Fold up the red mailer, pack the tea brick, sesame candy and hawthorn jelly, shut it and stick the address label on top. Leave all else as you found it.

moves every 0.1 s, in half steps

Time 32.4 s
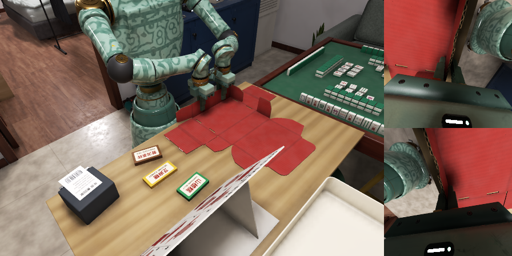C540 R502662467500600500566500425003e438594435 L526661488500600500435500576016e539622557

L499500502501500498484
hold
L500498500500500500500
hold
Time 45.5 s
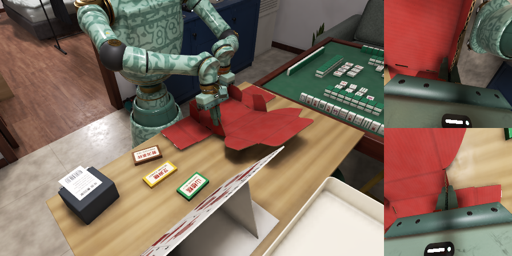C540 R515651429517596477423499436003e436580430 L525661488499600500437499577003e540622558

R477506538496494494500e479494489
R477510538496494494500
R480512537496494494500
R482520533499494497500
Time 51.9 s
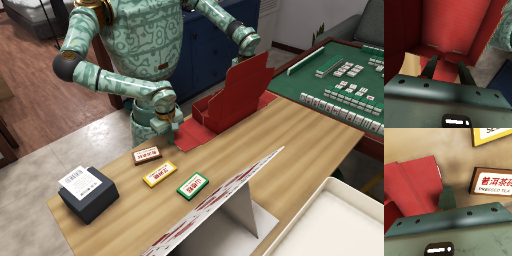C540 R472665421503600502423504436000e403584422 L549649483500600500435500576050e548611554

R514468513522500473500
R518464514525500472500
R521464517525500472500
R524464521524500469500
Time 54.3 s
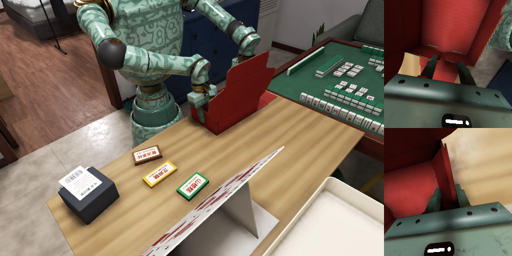C540 R507660446514598484423501437035e436580430 L549649483500600500435500576050e548611554

R505508478468500482494
R502504479471504486500
R503500484474504489495
R502500486475504492500
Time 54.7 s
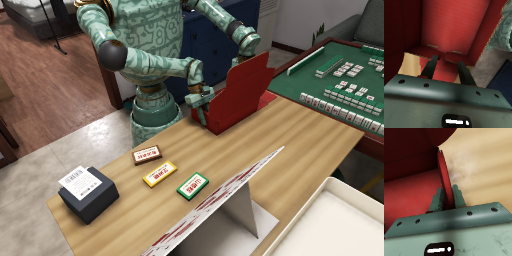C540 R508661442525590463422496438024e437581431 L548649483500600500435500576050e548611554

R499500487476506494494
R495500487481508505500
R491498490486510513500
R494496493492508509500
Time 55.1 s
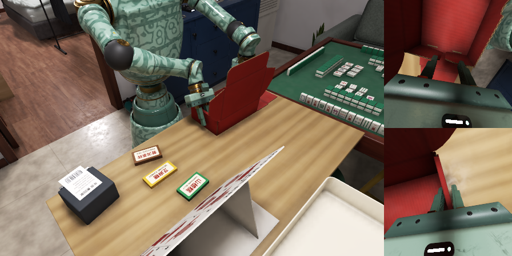C540 R507660440521584449419486444019e441581433 L549649483500600500435500576050e548611554

hold
R498506495
R498514495
R500518496
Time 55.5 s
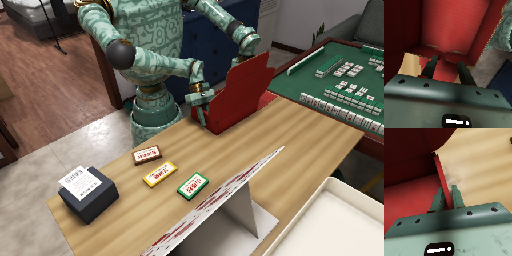C540 R506661440520583448418485444020e442582433 L548649483500600500435500576050e548611554

R497522497
R497524497
R497522497
R497520497
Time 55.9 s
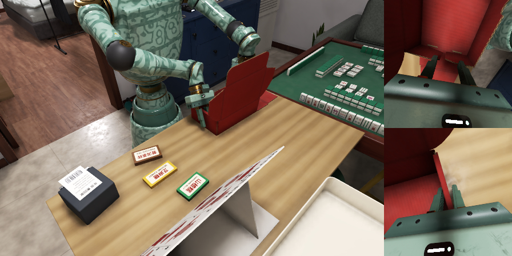C540 R506662440520583449419485444021e441583434 L548649483500600500435500576049e547611554

R497520497
hold
hold
R497528497
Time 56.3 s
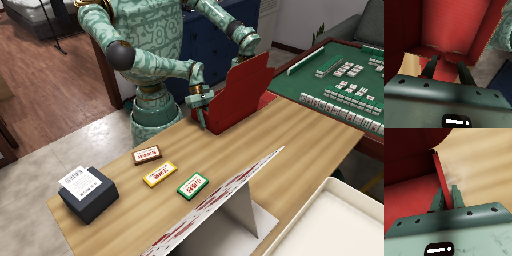C540 R506663440520584449419485444021e441583434 L548649483500600500435500576049e547611554

R497538497e512516512
R497538497e512516512
hold
hold
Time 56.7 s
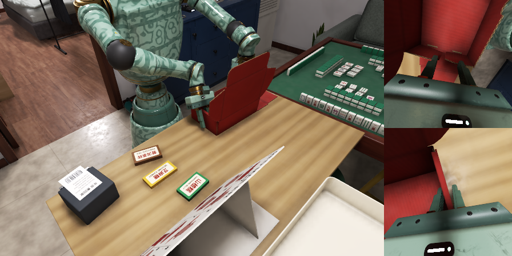C540 R506663440519585451419485444021e442582434 L548649483500600500435500576049e547611554

hold
R500516494
R500500494
R499490493489504500500
R497486492488506502500
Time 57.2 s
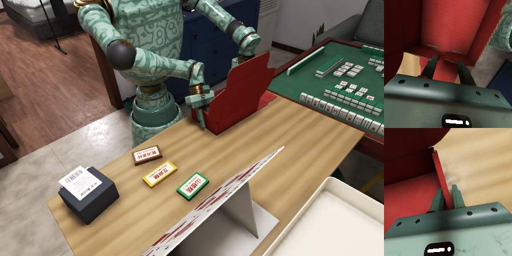C540 R506662440519584450419485444021e442582434 L548649483500600500435500576049e548611554

R497490492
hold
hold
R499506491
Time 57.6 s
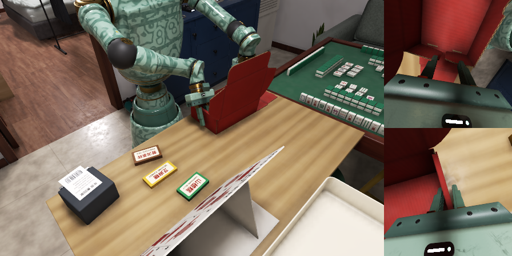C540 R506661440518584448418483445021e442581434 L549649484500600500435500576049e548611554

R499510491
R499514491
R499514493
R499514493
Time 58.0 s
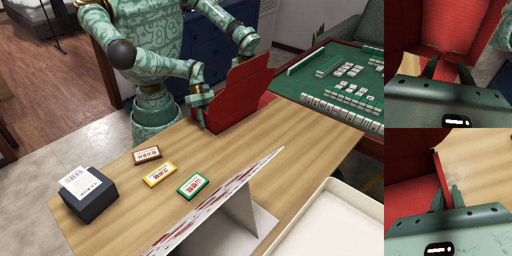C540 R506662440518584448418484445021e442582434 L548649483500600500435500576049e547611554

R499518493
hold
hold
R497512492497504503510
R499504493497502501511
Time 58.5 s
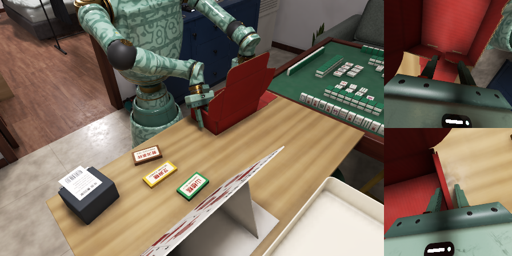C540 R506662440518584448418483445032e442582434 L548649483500600500435500576049e547611554

R505496498503496493500
R513490501511490485500
R510492502509490489500
hold
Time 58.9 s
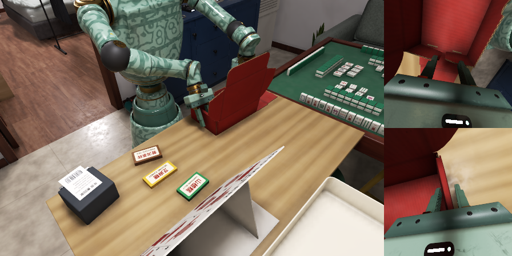C540 R507661440527585454420493440032e438582431 L548649483500600500435500576049e548611554

hold
hold
R500506496502498496495
R499510491505498493500
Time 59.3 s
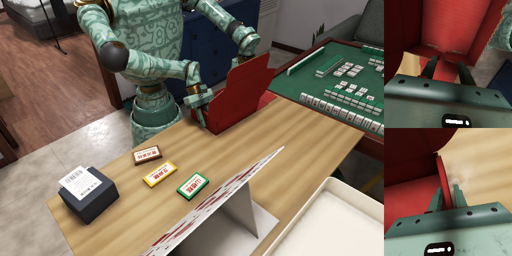C540 R507661440529585455421495439028e437582431 L548649483500600500435500576049e548611554

R499512491
R500512496
R497510497497502503500
R494510493495504507500
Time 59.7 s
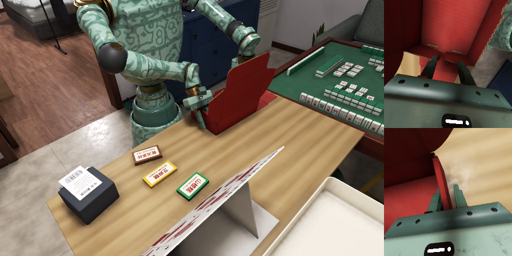C540 R507662439529585455420495440028e436583430 L548649483500600500435500576049e547611554

R492508492492506509500
R491508492492508509500
R492508492492508508500
R492506492490508509500
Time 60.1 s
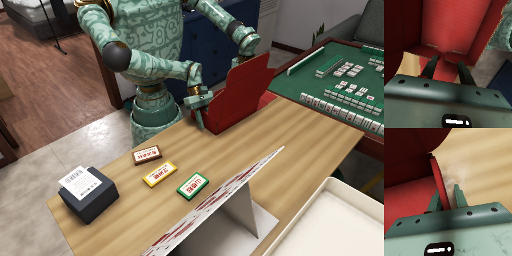C540 R506662439522584451419488443029e438582432 L548649483500600500435500576049e547611554

R491506490490508509500
R489508489491508507500
hold
R492508488
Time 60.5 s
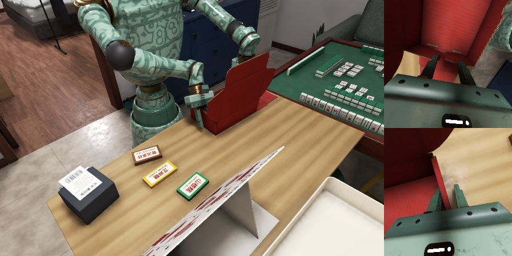C540 R505662439518584448418484446029e441582433 L548649483499600500434500576049e547611554

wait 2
R498504490497504503487
R501500492497504503483e513494505
R501500492494504504500
R501498492
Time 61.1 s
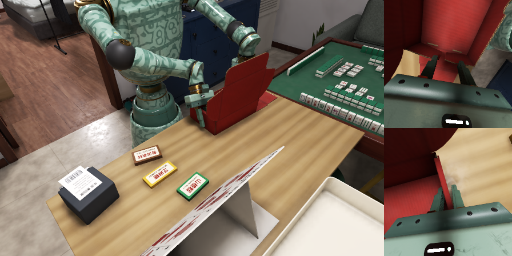C540 R506661439518584449418484445019e441581433 L548649483500600500435500576049e548611554

R501498492493506506500
hold
hold
hold
R501506492494506504510
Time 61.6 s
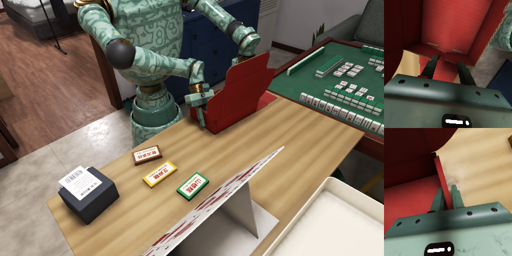C540 R506661439518584448418484445019e442581433 L549649483500600500435500576049e548611554

hold
R500508494
R501506498
R500508500500502500500
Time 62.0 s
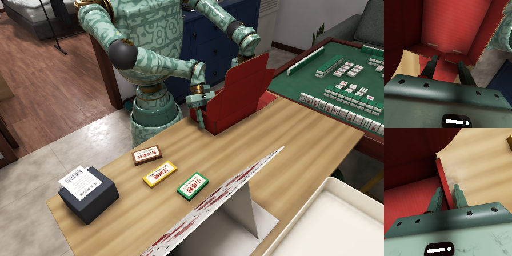C540 R506662438516583446417482447029e443582434 L548649483499600500435500576049e548611554

R502514501500500500492
R502518501
R500520500500500500500
hold
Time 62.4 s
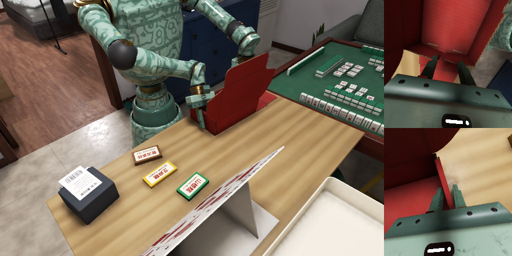C540 R506662438516583447417483447024e443582434 L548649483500600500435500576049e547611554

R500520500498500499500
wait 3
R503518499
hold
hold
R503528499
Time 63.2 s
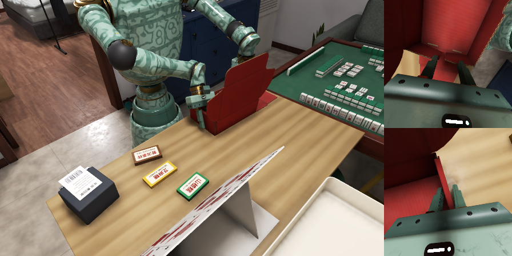C540 R506663439516584448417483446024e442582434 L548649483500600500435500576049e548611554

R503538499
R503538499
R501536498
hold
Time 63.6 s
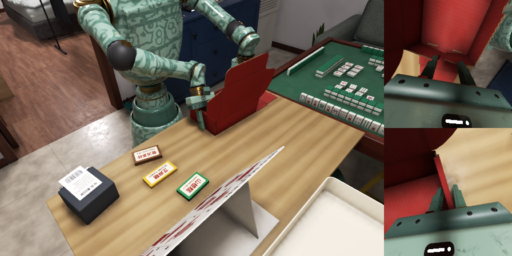C540 R506664439516585450418483446024e442583434 L548649483500600500435500576049e547611554

hold
R503514497490500498490
R503498497491500496512
R504490500495498491500
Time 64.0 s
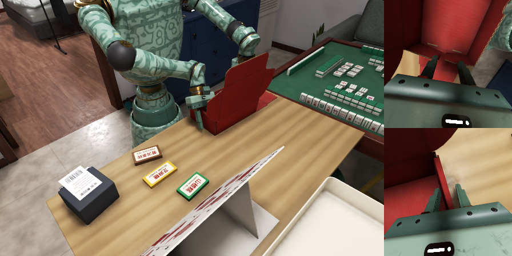C540 R506663439517585450418484446036e442583434 L548649483499600500435499576049e548611554

R503490503498496488507
R503494503503494488500
R505500504505494489500
R506508502
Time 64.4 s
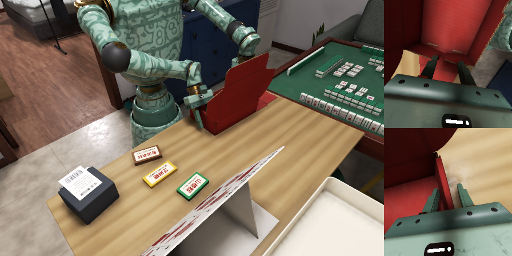C540 R507662440525585453419493442044e438583432 L548649483499600500435500576049e548611554

R504516502501498498500
R503520499
R501524498
hold
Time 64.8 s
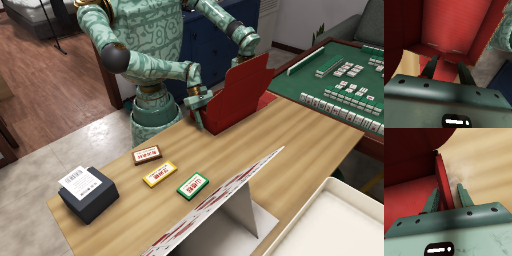C540 R507663440526585454419493442044e437584432 L548649483500600500435500576049e548611554

hold
R500520496
hold
hold
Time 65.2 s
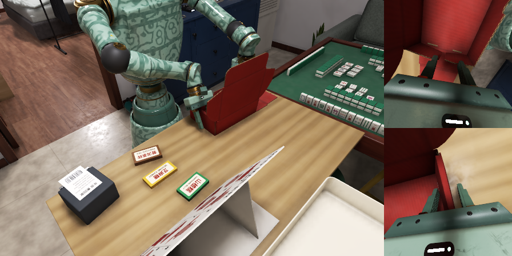C540 R507663440525586455419493442044e437584432 L548649483500600500435500576049e548611554

L499502502
L499488502501502498534
L502486494499506497500
L506490485498508499500
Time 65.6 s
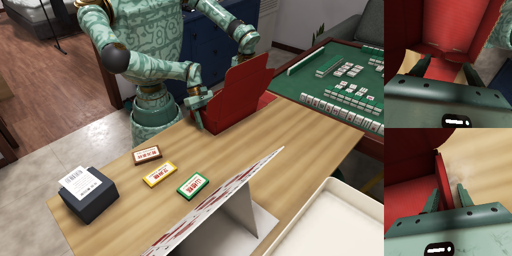C540 R507663440525586455419493441044e437584431 L549647483501600500437500577083e549610553

L505496487500506500500
L502502494
R500512496e507502505 L503512499
R500504496 L503518499
